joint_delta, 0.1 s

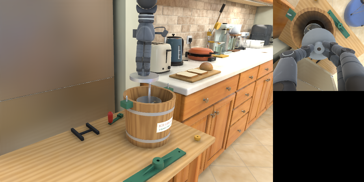R joints 0 133 -7 102 -73 41 3, 547 -707 327, 0 1 -100, -22 98 2, 22, tips 0 -24 176, 15 20 177, -15 22 178. Torso joints 491. Base. Camera 290 38 513, 34 -88 -34, -93 -37 2

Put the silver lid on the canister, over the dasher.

R511494471492498489474485t500515495i500489496m500487496 B500500500
